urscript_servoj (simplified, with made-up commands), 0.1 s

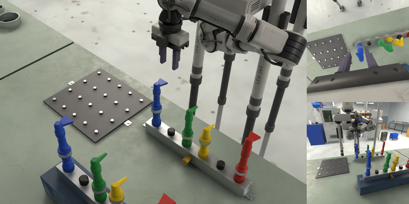R joints -75 110 52 123 51 107 -62, 537 28 266, 0 1 -100, 0 100 1, 40. Torso joints 594. Base. Camera 1262 645 966, -54 -51 -67, -69 73 0
servoj([-1.3062, 1.9282, 0.9010, 2.1521, 0.8855, 1.8757, -1.0786])
rq_move(162)
set_torso([0.594])
set_base([0.000, 0.000, 0.0000])

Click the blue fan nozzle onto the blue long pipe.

servoj([-1.3706, 1.9110, 0.8080, 2.2393, 0.8005, 1.8892, -1.1330])
set_base([0.000, 0.000, -0.0002])
